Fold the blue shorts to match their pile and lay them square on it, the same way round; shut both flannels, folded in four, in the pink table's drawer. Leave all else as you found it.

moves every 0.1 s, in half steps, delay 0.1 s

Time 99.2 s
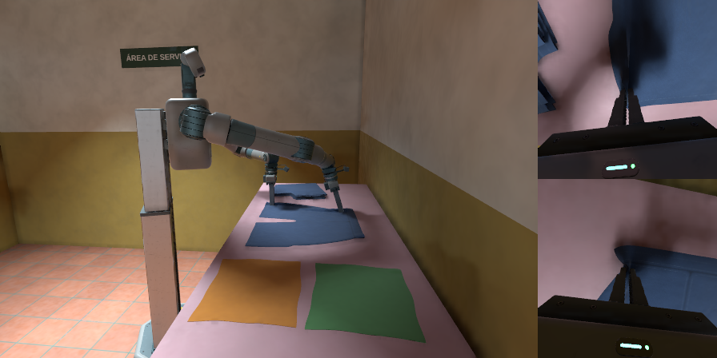C513 R588636663529596497490500400009e529545593 L499636698501600500490500401006e449564766

R500506492
hold
R500504492
L497504497
hold
hold
hold
R501506494
hold
R499504494
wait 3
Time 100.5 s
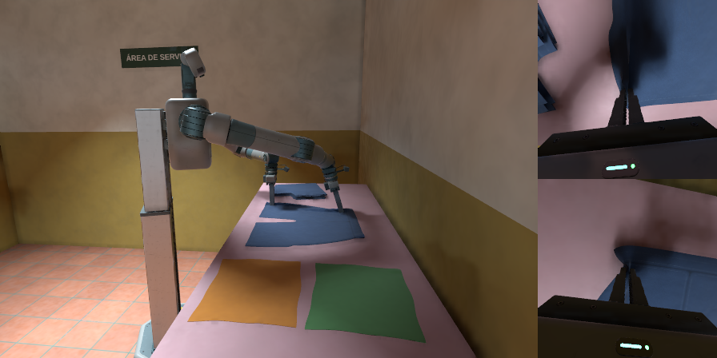C513 R588636662529596497490500400009e529545593 L499636697501600500490500401006e449564766

R501506494
hold
R499504494
hold
hold
R501506494
hold
R499506494
hold
R499504494
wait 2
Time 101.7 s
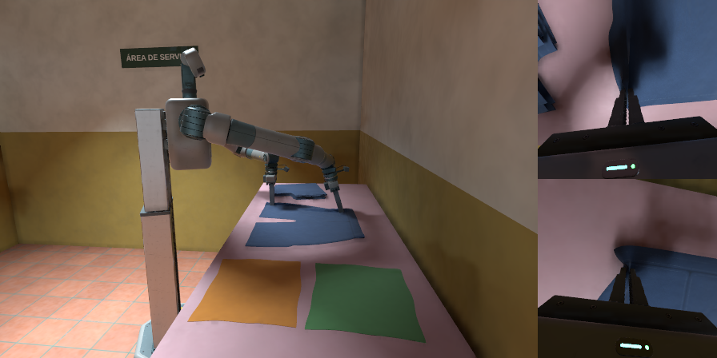C513 R588636662529596497490500400009e529545593 L499636697501600500490500401005e449564766

R501506494
hold
R499504494
hold
hold
R501506494
hold
hold
R499504494
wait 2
R499506494
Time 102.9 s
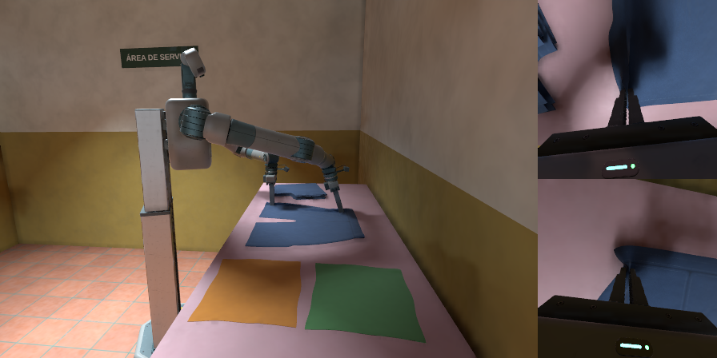C513 R588636662529596497490500400009e529545593 L499636697501600500490500401005e449564766

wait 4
R499504494
hold
R501506494
hold
R499504494
hold
hold
R501506494
hold
hold
R499504494
hold
L497506497
hold
hold
R500500492502500500500 L497494497501500502500
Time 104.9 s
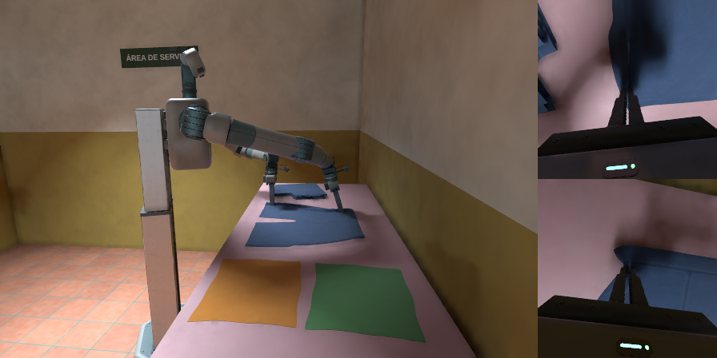C513 R588636662529596497490500400009e529545593 L499636697501600500490500401006e449564766

R500494492502500499500 L495480495504500501500
R500486492504500499500 L496460493506500501500
R500476492507500498500 L496442489506500499500
R498472489509502498500 L495432485508500500500
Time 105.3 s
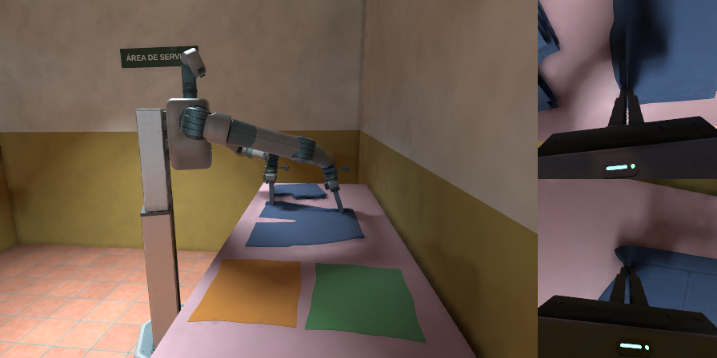C513 R588635662530596499490502400008e530544591 L498633697500600502490502401005e451564766

R498472491509500498500 L496430481508500500500
R498474491510500500500 L497432477510500500500
R498476491510500500500 L498434473510500500500e557466477
R498478491511500498500 L500438467510500500500e566454473
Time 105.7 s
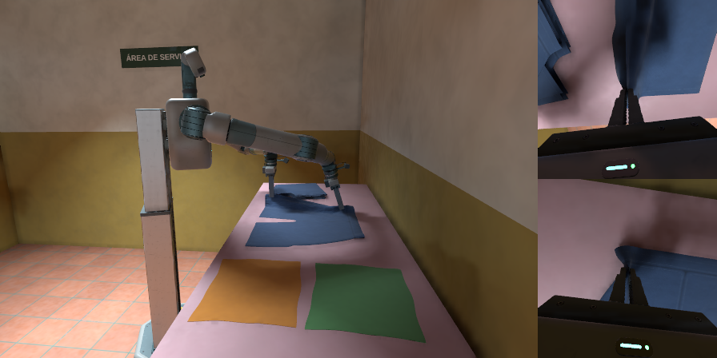C513 R588631661530595504490507401008e531542585 L498622694501600507490507401005e456560764

R498480491511500498500 L501440463510500500500e572440472
R498482491511500498500 L500442459510500500500e576436465
R496482489511500498500 L500444457513500499500e578436459
R496484489511500498500 L498448450513500499500e579434453
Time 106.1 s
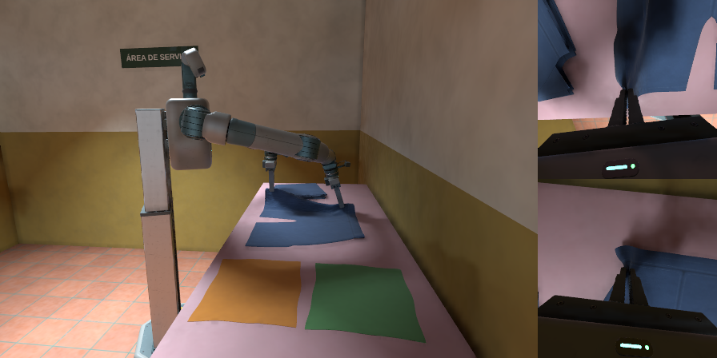C513 R588628659531595509490513401008e533541579 L499612688501599512490512401005e467552759

R497484487511500498500 L496454448512500501500e579432445
R496486489511500498500 L497458444510500500500e576430440
R497488487511500498500 L498464442510500500500e573432435
R498490489511500498500 L496470441508500500500e565438433
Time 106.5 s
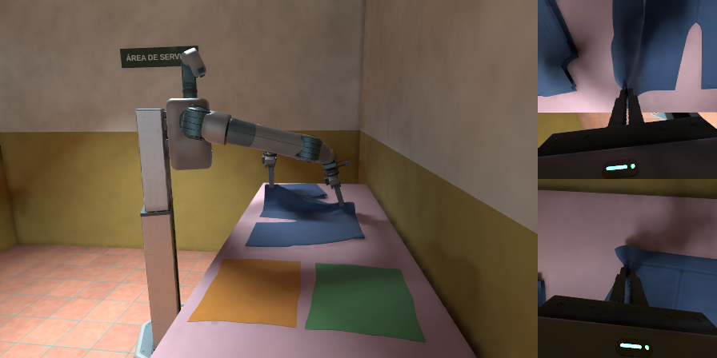C513 R587626658532594515490519402008e533541572 L499605680501598519490519402005e480541751

R498492489508500500500 L495474445508500500500e559438434
R498494493506500499500 L494480455506500499500e546444445
R497496495506500499500 L496486466504500499500e534458455
R497496495 L497492479e519474472
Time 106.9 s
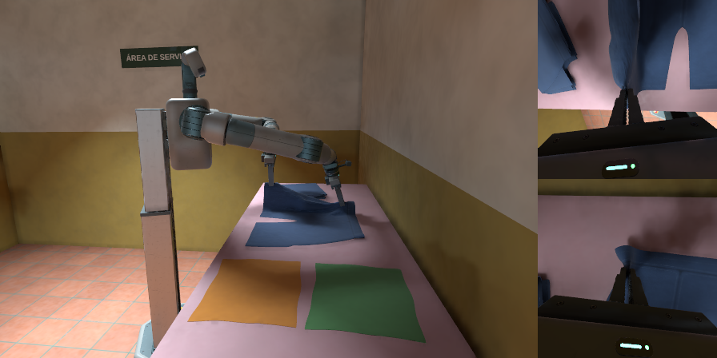C513 R587625656532593519490523403008e533541568 L498601671502597524490524403005e491530740

hold
hold
L498498500500500500500
hold
hold
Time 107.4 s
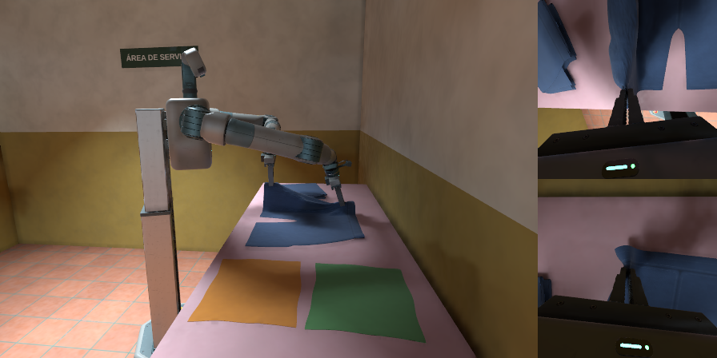C513 R587624656532592521490525404008e533541566 L498600669502597524490524404005e493527737

R498498500
hold
R498498501
hold
R498498501
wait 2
B500499500
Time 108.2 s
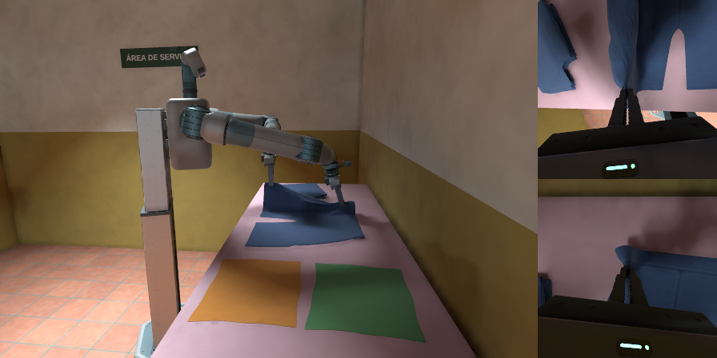C513 R587624656532592521490525404008e533541566 L498600669502597524490524404005e493527737

B498493500
R498498500 B494482500
L497498495 B489470501
B486459501
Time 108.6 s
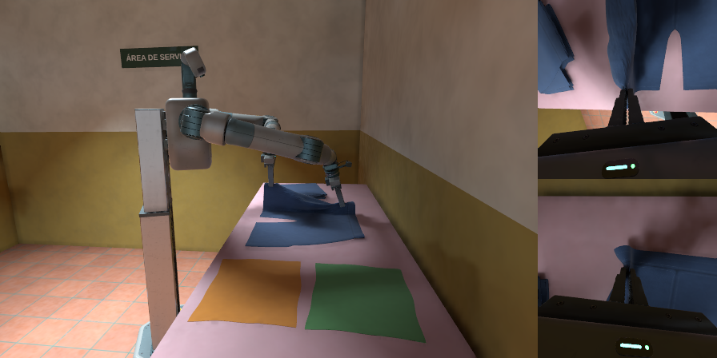C513 R587625652532593520490524404008e533541563 L498601665502597524490524403005e493527733

L497496489502500499500 B483450501
B481443501
B480441502
B480442502
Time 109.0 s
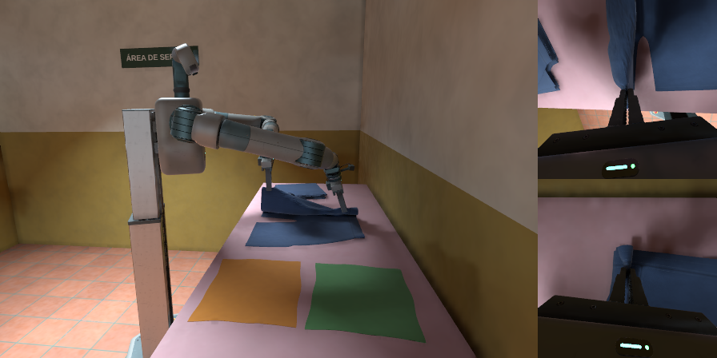C513 R585624628532592521490525404008e531541541 L495601640502597525491525404005e491527711

B481445501
B483451501
B486460501
B490470500
